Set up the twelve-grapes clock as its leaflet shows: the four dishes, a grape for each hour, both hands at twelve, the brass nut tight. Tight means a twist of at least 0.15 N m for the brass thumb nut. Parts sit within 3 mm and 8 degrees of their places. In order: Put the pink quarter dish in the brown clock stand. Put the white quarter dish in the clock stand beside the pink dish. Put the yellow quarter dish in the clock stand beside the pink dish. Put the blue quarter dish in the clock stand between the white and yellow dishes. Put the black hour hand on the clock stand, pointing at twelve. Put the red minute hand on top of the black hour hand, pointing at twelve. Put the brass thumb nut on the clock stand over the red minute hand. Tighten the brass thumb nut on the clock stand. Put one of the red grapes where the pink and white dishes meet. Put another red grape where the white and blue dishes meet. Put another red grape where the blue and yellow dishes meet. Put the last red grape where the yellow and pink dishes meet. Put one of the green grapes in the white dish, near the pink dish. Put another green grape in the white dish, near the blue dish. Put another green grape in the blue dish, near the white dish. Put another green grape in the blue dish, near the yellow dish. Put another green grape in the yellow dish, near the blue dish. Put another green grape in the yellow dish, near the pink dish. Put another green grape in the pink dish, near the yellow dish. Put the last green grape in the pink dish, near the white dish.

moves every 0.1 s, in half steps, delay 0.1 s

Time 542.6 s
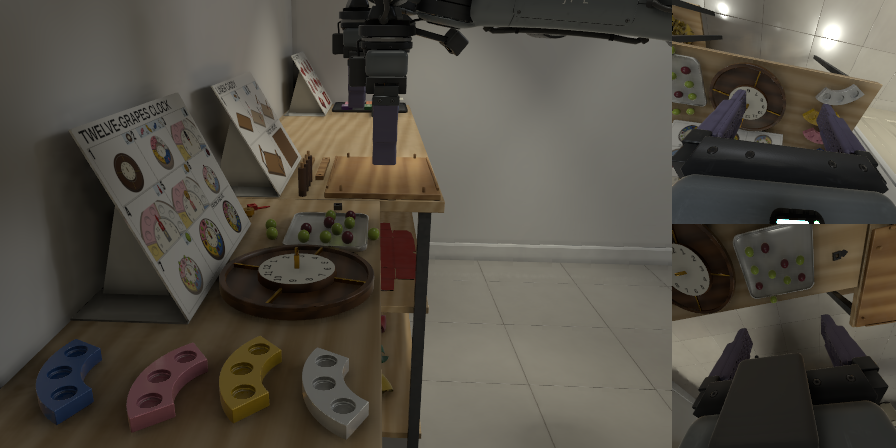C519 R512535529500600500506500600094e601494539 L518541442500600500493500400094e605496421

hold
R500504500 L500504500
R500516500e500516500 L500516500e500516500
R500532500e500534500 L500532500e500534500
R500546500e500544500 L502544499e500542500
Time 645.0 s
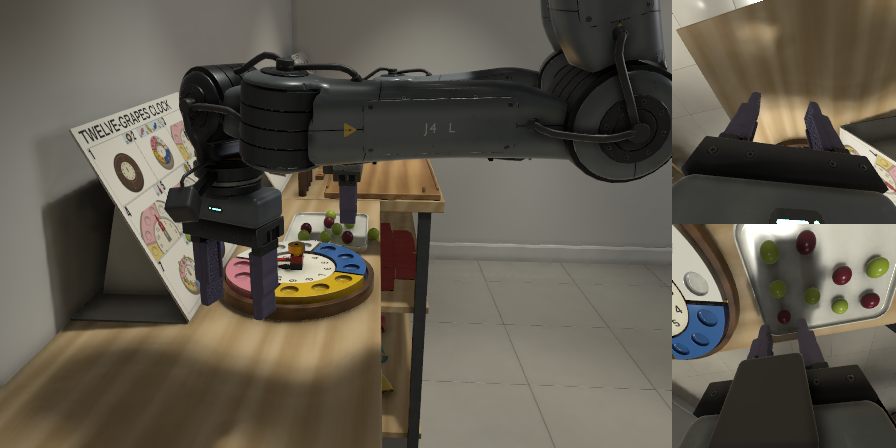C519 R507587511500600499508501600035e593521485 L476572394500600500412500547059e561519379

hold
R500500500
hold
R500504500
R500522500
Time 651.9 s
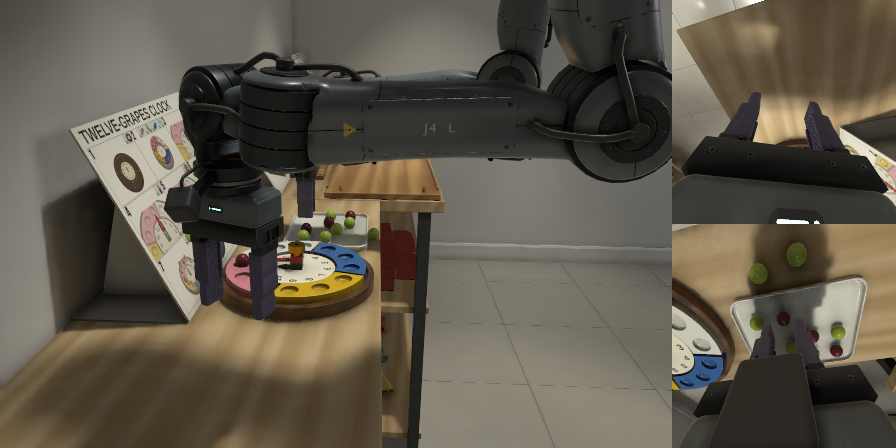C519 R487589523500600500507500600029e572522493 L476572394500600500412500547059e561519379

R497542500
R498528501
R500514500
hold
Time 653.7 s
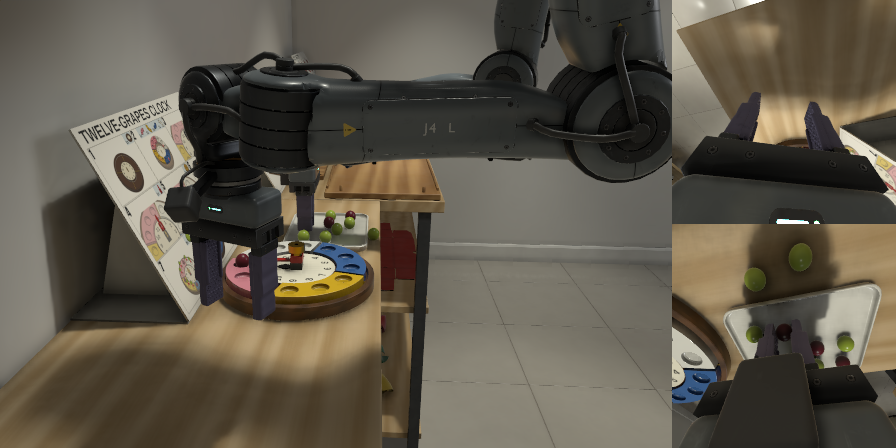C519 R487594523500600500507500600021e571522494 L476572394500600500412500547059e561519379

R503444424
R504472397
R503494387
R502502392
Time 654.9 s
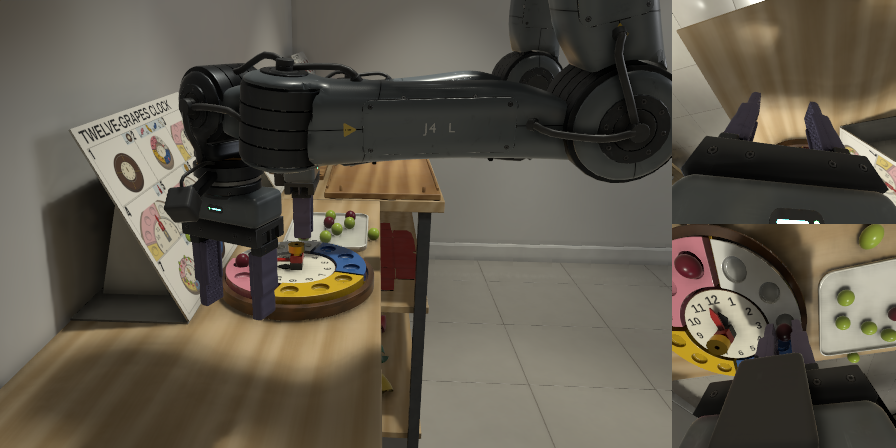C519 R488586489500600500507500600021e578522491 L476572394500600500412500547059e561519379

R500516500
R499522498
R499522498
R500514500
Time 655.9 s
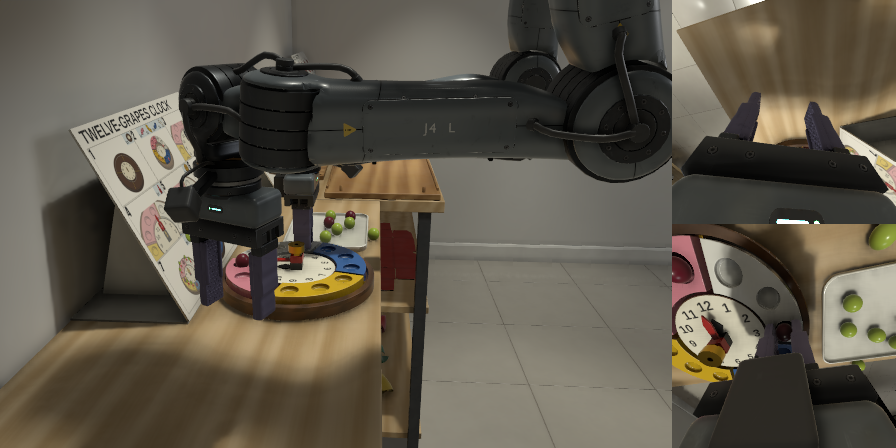C519 R488591489500600500507500600021e577522490 L476572394500600500412500547059e561519379

hold
hold
hold
hold
R501486504
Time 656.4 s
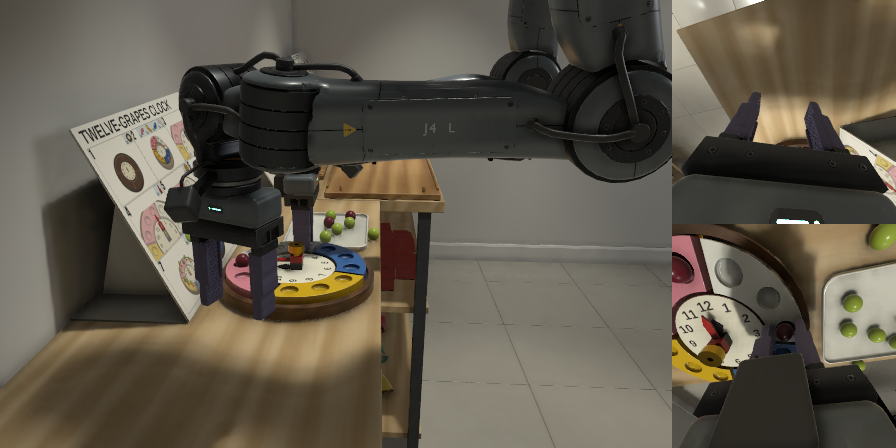C519 R488591489500600500507500600029e577522490 L476572394500600500412500547059e561519379

R502460509
R506450532
R515458569
R522474597
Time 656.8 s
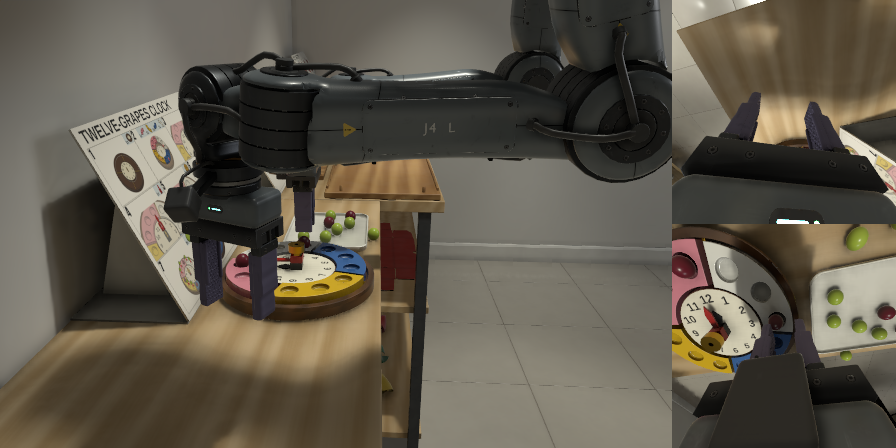C519 R489583494500600500507500600029e579522491 L476572394500600500412500547059e561519379

R526490607
R524500608
R526502610
R522510600
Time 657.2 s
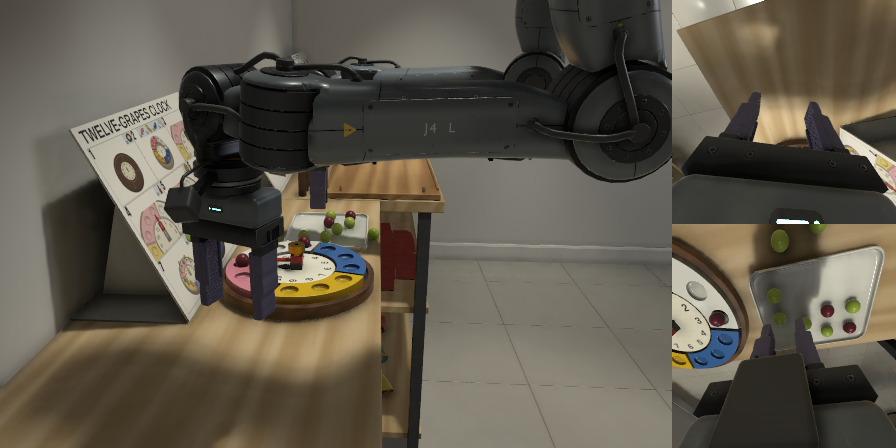C519 R494581518500600500506500600029e580522489 L476572394500600500412500547059e561519379

R519526581
R512534553
R504530523
R501520504
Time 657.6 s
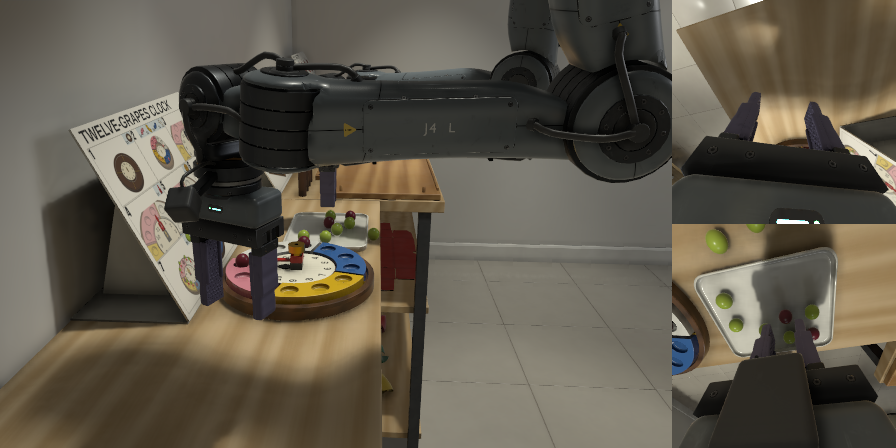C519 R498587533500600500507500600029e577522490 L476572394500600500412500547059e561519379

hold
R500502500
hold
hold
hold
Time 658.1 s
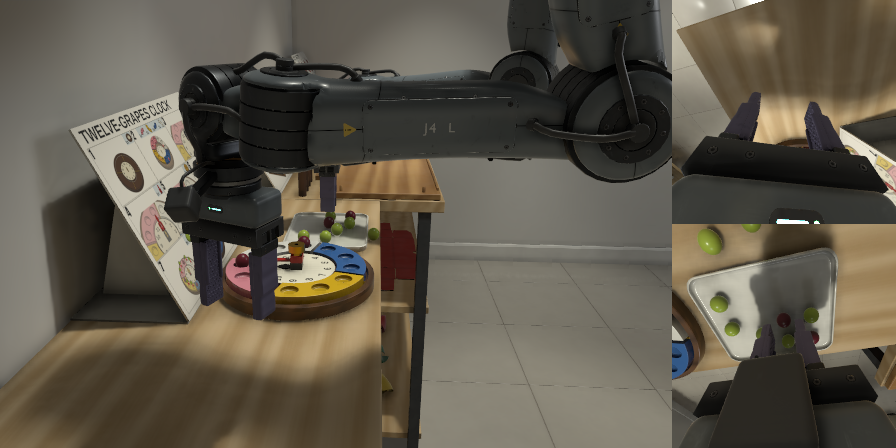C519 R498588533500600500507500600029e577522491 L476572394500600500412500547059e561519379

R502522499
R502542499
R500540500
R500528500
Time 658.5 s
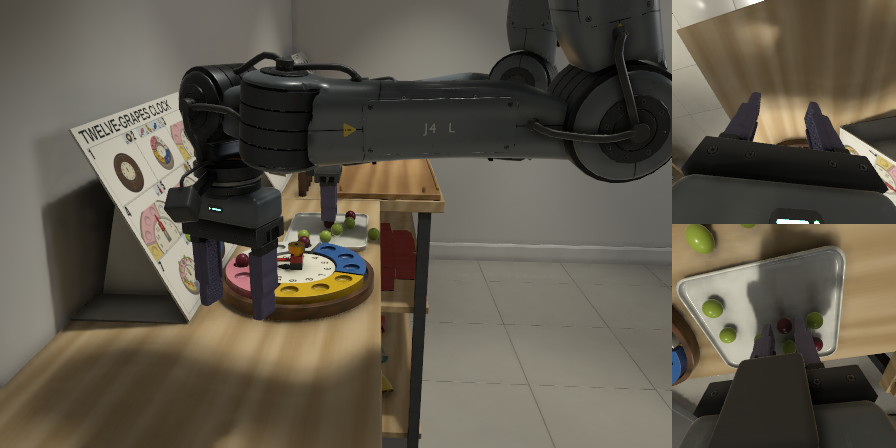C519 R498594533500600500507500600029e577522492 L476572394500600500412500547059e561519379

R500514500
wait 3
R500500500
R500500500500500500490
hold
hold
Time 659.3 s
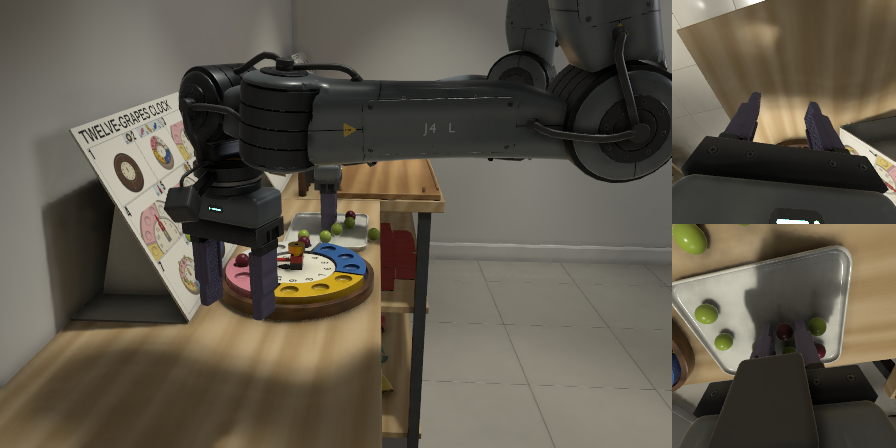C519 R498597533500600500507500600029e576522492 L476572394500600500412500547059e561519379

hold
hold
hold
R500492500
R500478500
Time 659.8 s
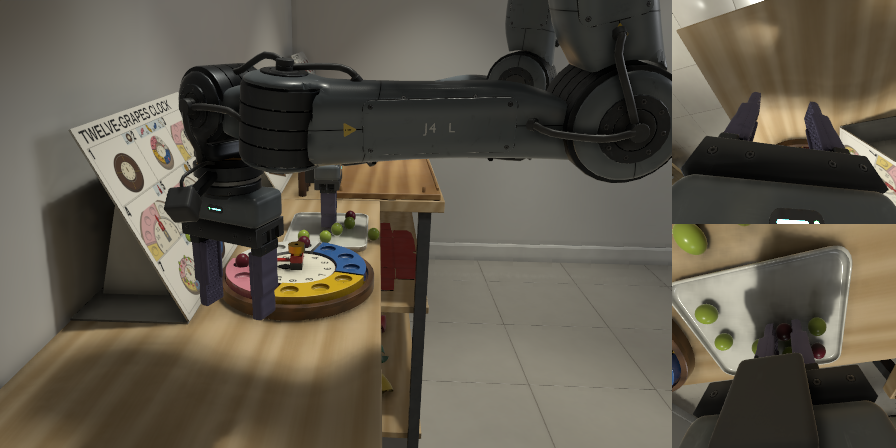C519 R498597533500600500507500600021e576522492 L476572394500600500412500547059e561519379

R502458487
R504438465
R511444436
R514470409
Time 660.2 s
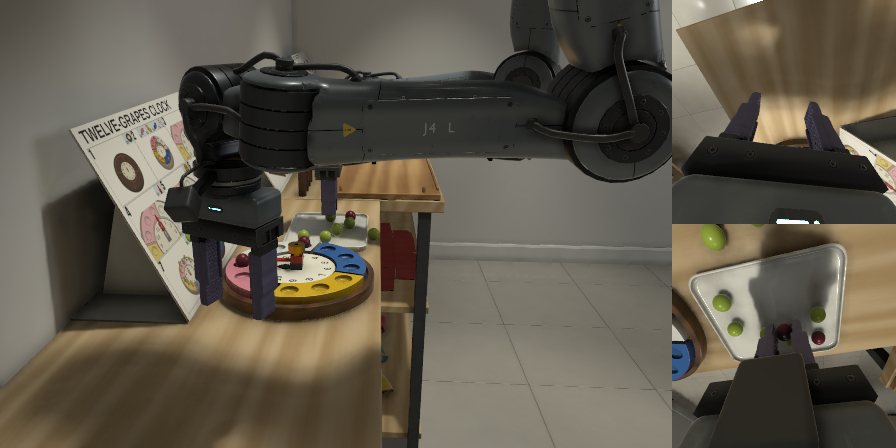C519 R498588530500600500507500600021e579522490 L476572394500600500412500547059e561519379

R518490392
R519498387
R519500387
R519500387
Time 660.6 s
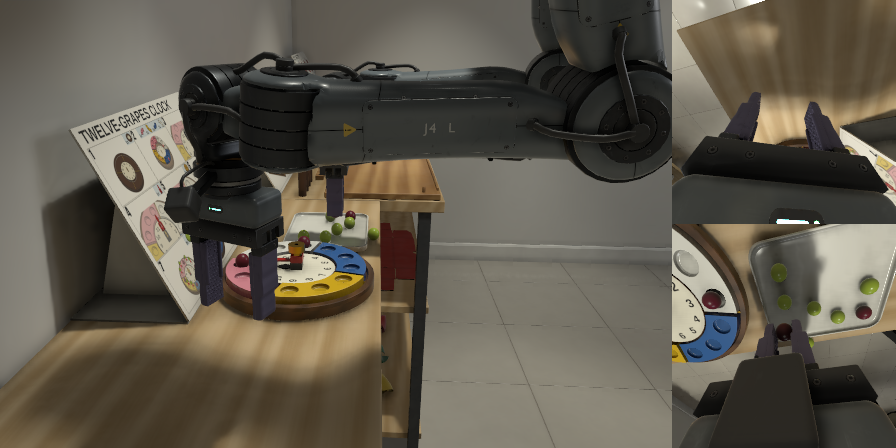C519 R502584507500600501507499600021e590521488 L476572394500600500412500547059e561519379

R517500385
R517500385
R517502393
R514504406
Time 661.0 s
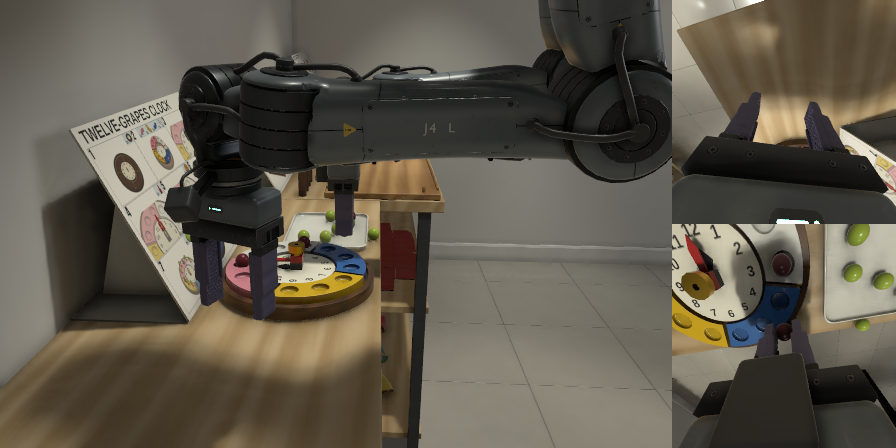C519 R506584482500600501507499600021e595520494 L476572394500600500412500547059e561519379

R511508430
R506514458
R503512482
hold
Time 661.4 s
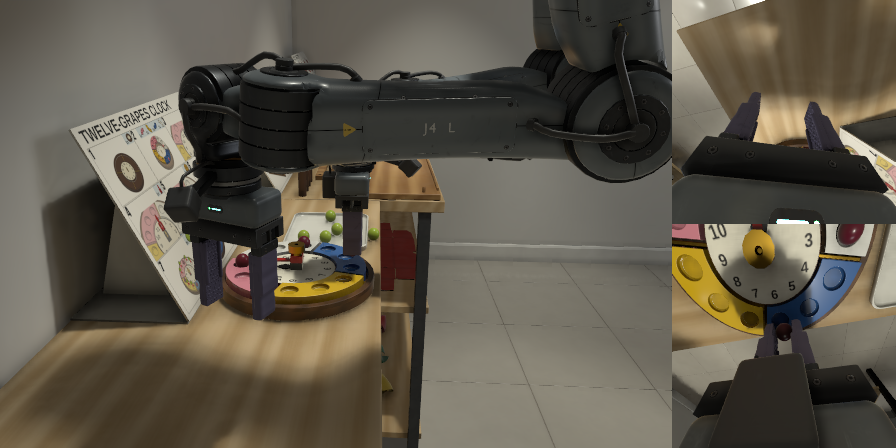C519 R508585466500600501507499600021e593521497 L476572394500600500412500547059e561519379

R499500498
hold
hold
hold
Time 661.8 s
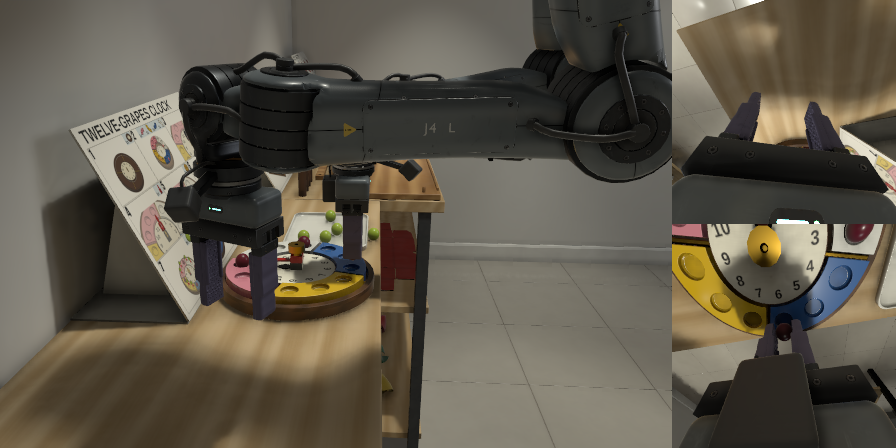C519 R508586466500600500507500600021e593521496 L476572394500600500412500547059e561519379

R500512500
R500522500
R500524500
R498520501
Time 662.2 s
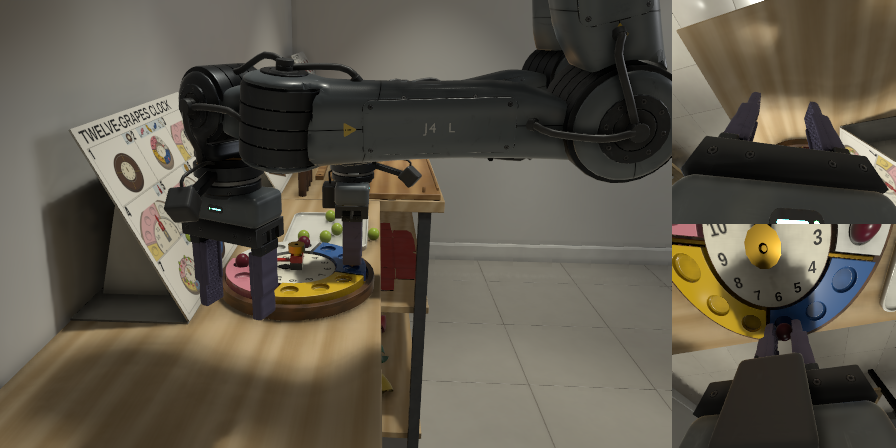C519 R508589466500600500507500600021e593521496 L476572394500600500412500547059e561519379

hold
R501502502
hold
hold
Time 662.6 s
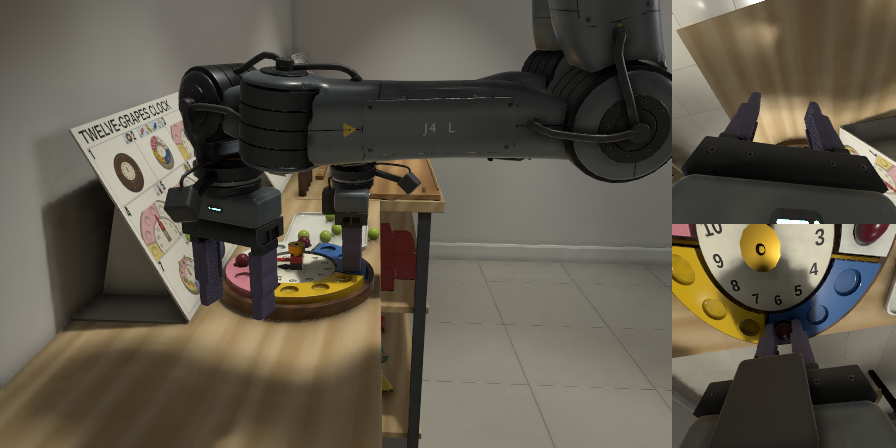C519 R508591466500600500507500600021e592521495 L476572394500600500412500547059e561519379

R500500500500500500508
hold
hold
hold
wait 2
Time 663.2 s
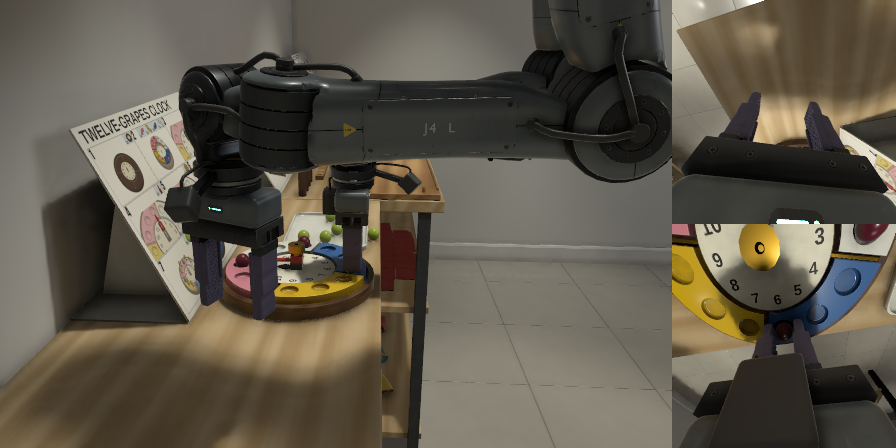C519 R508591466500600500507500600029e592521495 L476572394500600500412500547059e561519379

R498496501
R498472507
R500448521
R501452560
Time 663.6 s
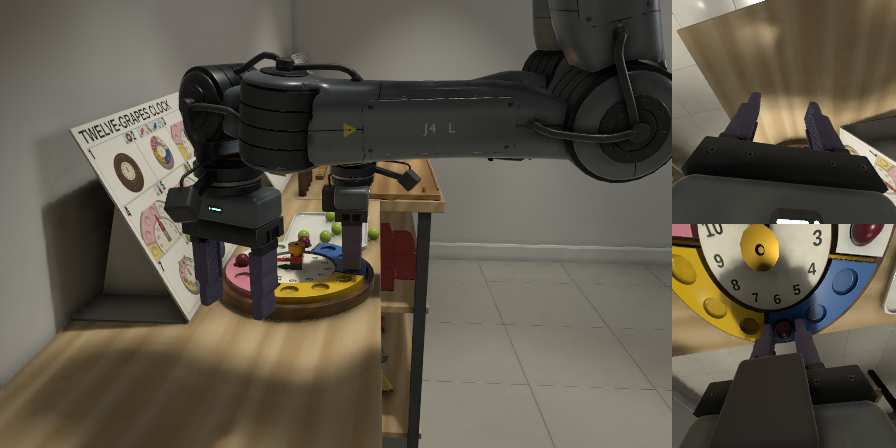C519 R508589466500600500507500600029e593521496 L476572394500600500412500547059e561519379

R501470597
R501486615
R501496621500500500500
R501500621
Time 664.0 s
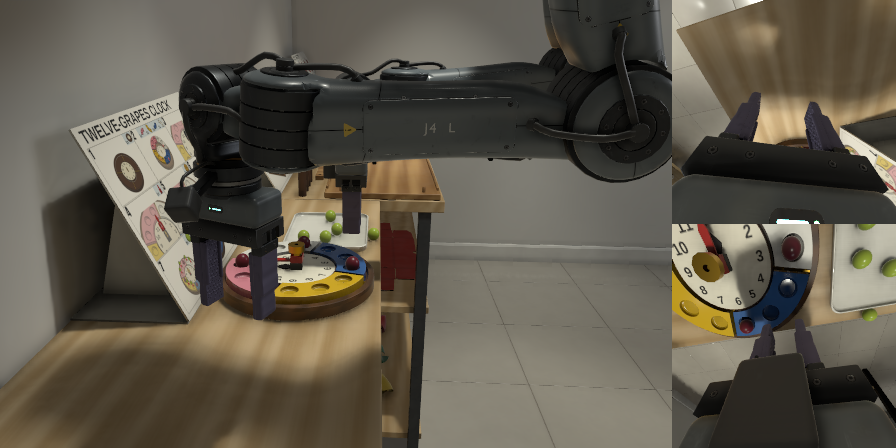C519 R508581485500600500507500600029e598520492 L476572394500600500412500547059e561519379

R501502621
R502502622
R499500622
R499500622
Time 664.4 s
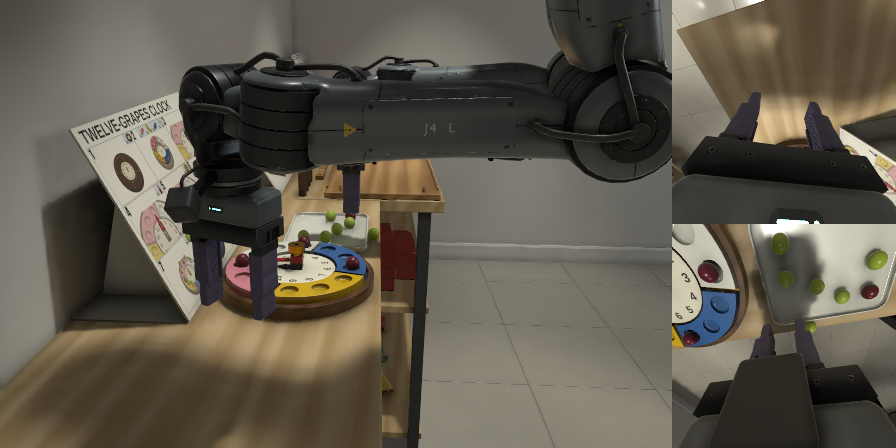C519 R509581512500600499507501600029e595520484 L476572394500600500412500547059e561519379

R498504620
R499518603
R499530582
R499534545
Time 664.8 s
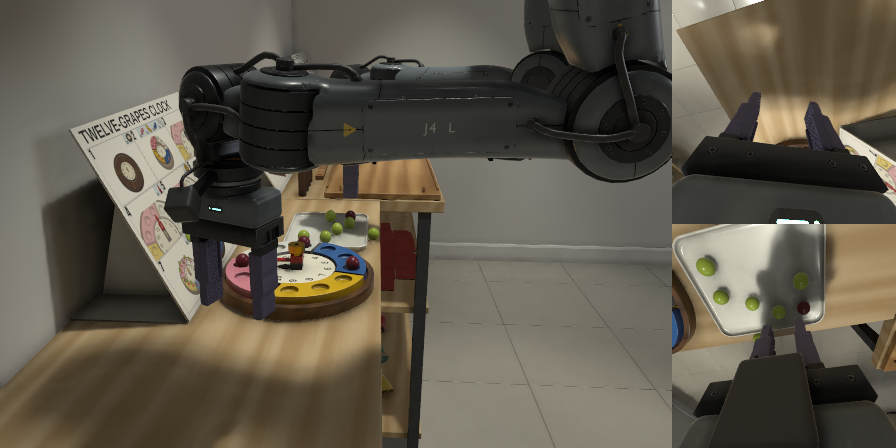C519 R509583537500600499507501600029e583522485 L476572394500600500412500547059e561519379

R499528517
R500516503
hold
hold
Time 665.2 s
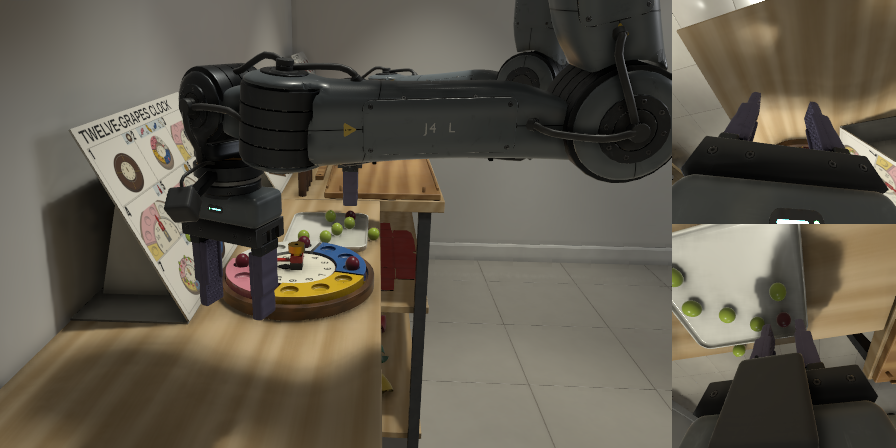C519 R509589543500600500507500600029e580522488 L476572394500600500412500547059e561519379

hold
hold
R499500498
hold
R497500500
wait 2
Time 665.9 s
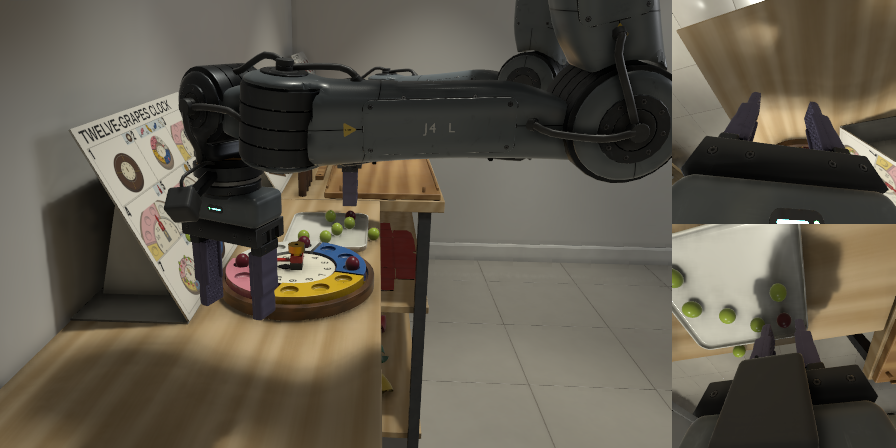C519 R509589543500600500507500600029e580522488 L476572394500600500412500547059e561519379

hold
R502522499
R502542499
R502540499
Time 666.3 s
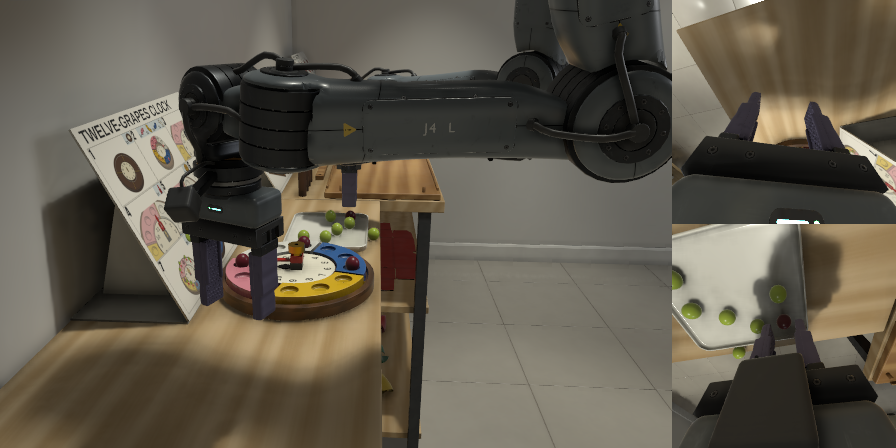C519 R509590543500600500507500600029e580522489 L476572394500600500412500547059e561519379

R500528500
R500514500
R500504500
hold
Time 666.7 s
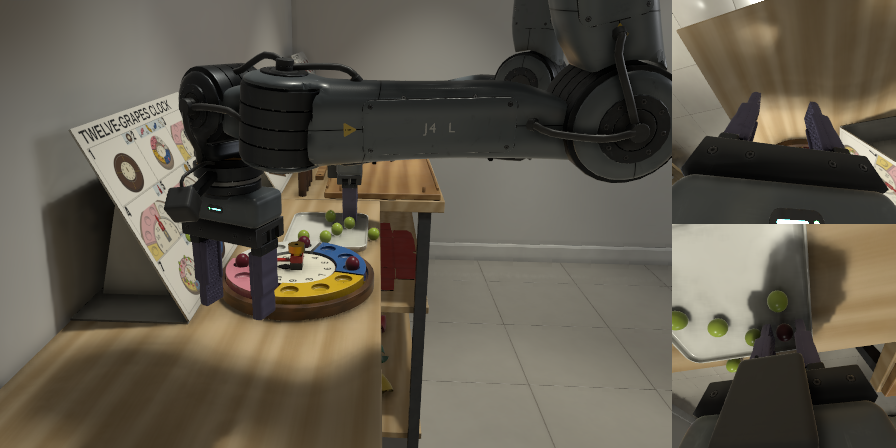C519 R509597543500600500507500600029e580522490 L476572394500600500412500547059e561519379

hold
R500500500500500500490
hold
hold
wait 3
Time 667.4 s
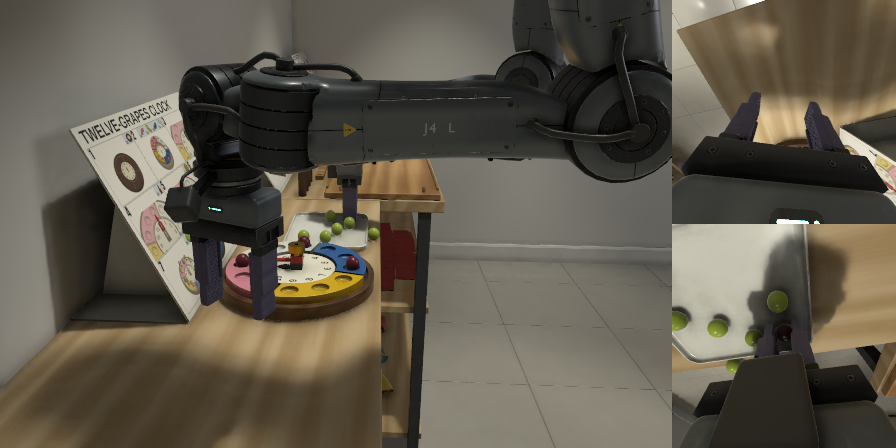C519 R509597543500600500507500600022e580522490 L476572394500600500412500547059e561519379

R500488500
R500466500
R499438496
R497412487
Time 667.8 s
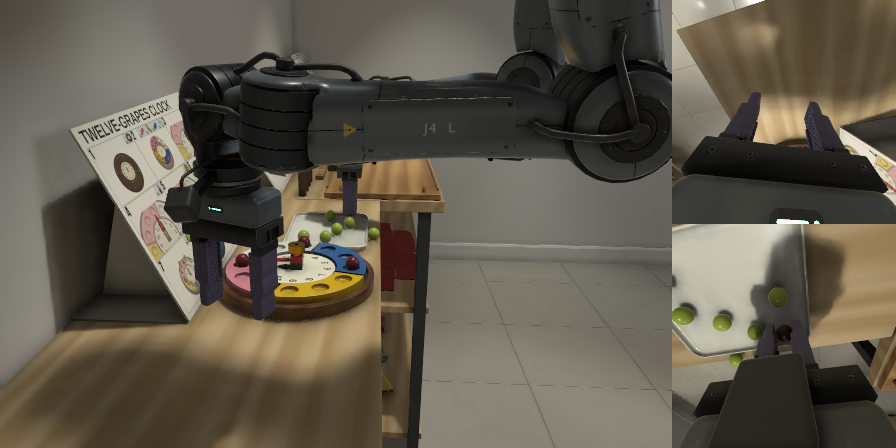C519 R509592543500600500507500600021e580522489 L476572394500600500412500547059e561519379

R490412461
R480438425
R475468397
R473488386
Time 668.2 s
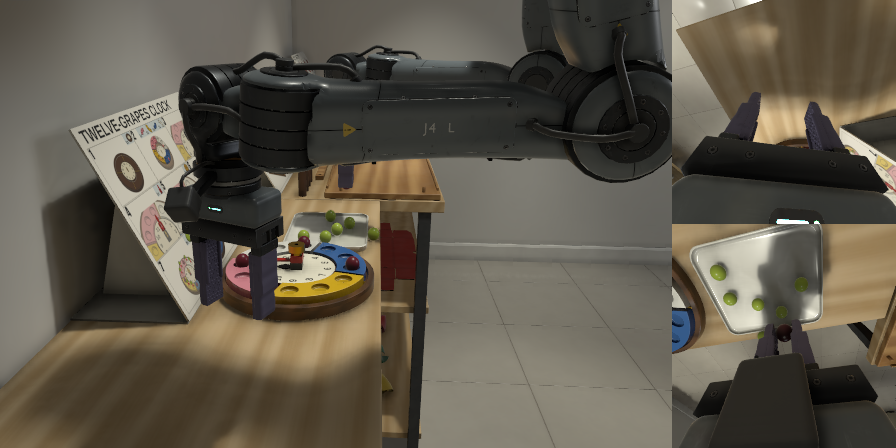C519 R506576531500600500507500600021e583522485 L476572394500600500412500547059e561519379

R472498384
R471500383
R471500383
R471500383
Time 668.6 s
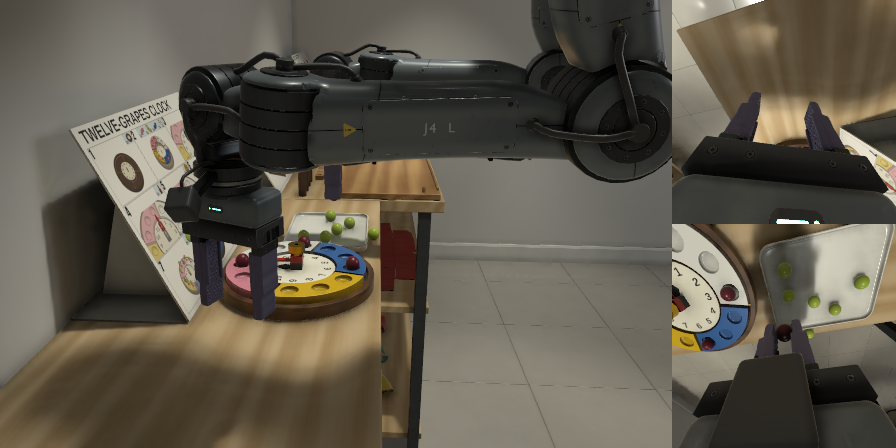C519 R500575505500600501507499600021e589521488 L476572394500600500412500547059e561519379

R471502383
R471502383
R469500384
R469500384
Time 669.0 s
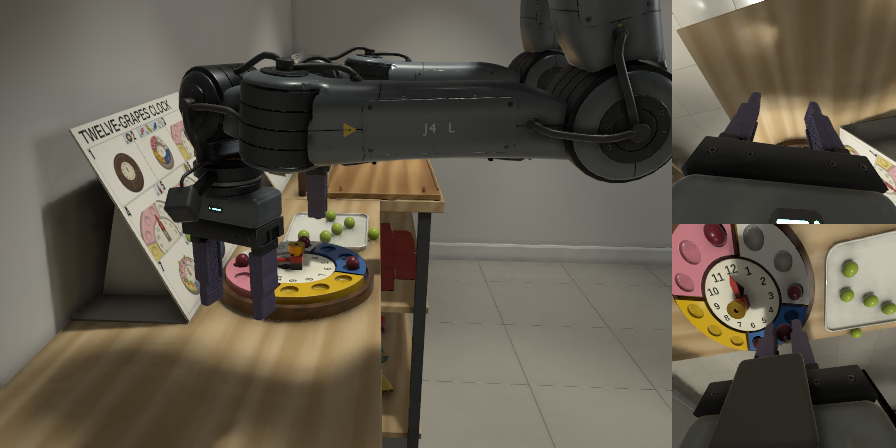C519 R493575480500600501507499600021e584522492 L476572394500600500412500547059e561519379

R471500383
R471502383
R473518394
R479542418
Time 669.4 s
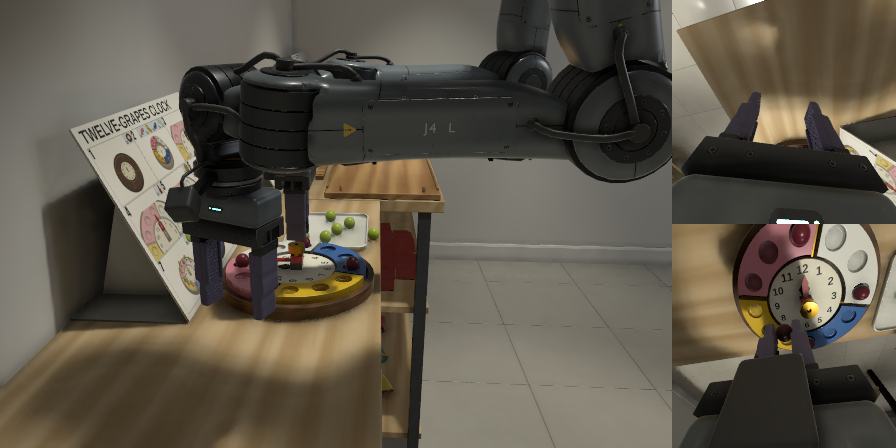C519 R487576454500600500507500600021e572522489 L476572394500600500412500547059e561519379

R487552448
R495544478
R499528496
R501512502
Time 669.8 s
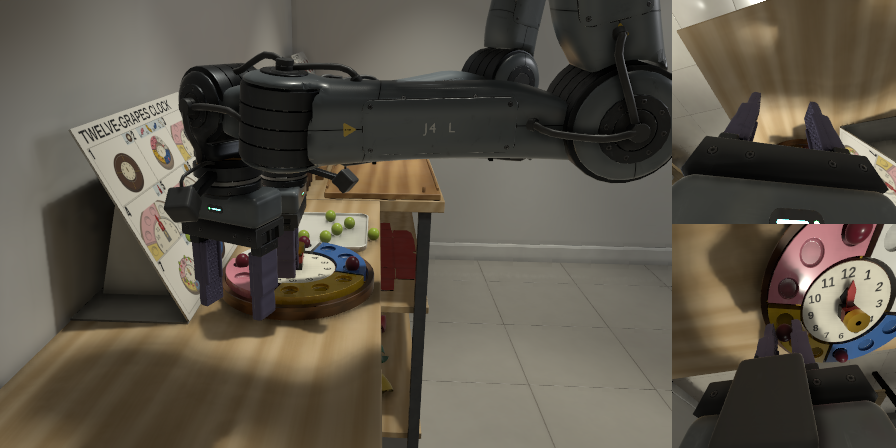C519 R484585445500600500507500600021e565521484 L476572394500600500412500547059e561519379

hold
hold
R500512503
R500522503
